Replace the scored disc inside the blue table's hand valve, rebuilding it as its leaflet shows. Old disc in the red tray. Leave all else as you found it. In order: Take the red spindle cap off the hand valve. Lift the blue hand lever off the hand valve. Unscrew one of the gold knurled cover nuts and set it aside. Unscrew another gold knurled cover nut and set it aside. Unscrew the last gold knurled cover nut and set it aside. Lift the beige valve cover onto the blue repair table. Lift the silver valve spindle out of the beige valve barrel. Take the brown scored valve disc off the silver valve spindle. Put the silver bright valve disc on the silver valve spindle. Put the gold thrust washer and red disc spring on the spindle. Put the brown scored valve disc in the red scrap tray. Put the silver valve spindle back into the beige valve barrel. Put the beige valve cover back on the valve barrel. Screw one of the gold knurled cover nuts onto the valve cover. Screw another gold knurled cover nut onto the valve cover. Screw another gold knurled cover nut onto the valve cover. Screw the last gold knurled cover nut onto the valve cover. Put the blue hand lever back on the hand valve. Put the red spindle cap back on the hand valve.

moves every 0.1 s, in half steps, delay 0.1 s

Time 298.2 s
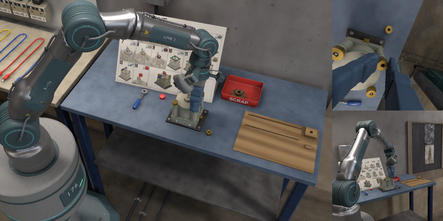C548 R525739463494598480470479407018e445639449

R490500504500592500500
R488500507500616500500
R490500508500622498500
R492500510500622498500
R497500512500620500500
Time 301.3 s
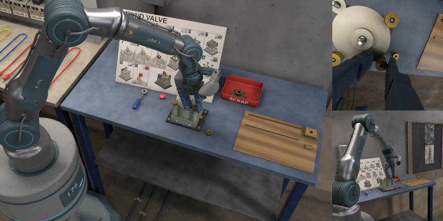C548 R529739465519598492590479461028e436631445

R502490498498478500500
R504486502500454500500
R502488508502420500500
R499494512502398500500
R495496514500390498500
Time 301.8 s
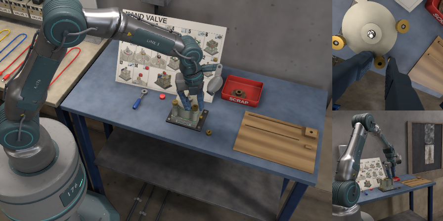C548 R530738466520598500598480502029e435631444

R493496512500388498500
R489496513502386500500
R488498511502384500500
R486496509502382500500
R482496505502380500500
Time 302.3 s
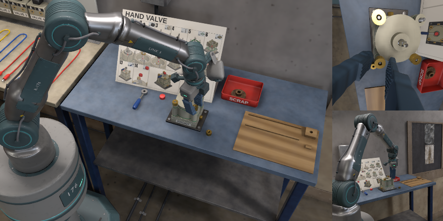C548 R528738470511598517549480585029e437631441

R480496501502378500500
R482496497502378500500
R482496495500378500500
R484498491500378500500
R485498489500378502500
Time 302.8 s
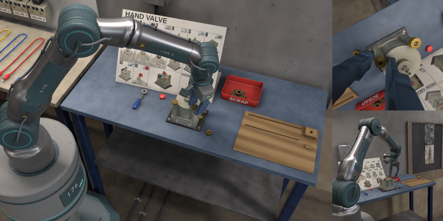C548 R524738469489598517446480582029e444636441

R487496485500378502500
R491498484500378500500
R493498484500380500500
R497504486500398500500
R504510490500422500500
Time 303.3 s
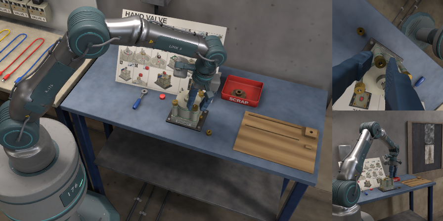C548 R522738466479598498403479490029e448641445

R504508494500456500500
hold
R498498496498498500500
hold
R496498500
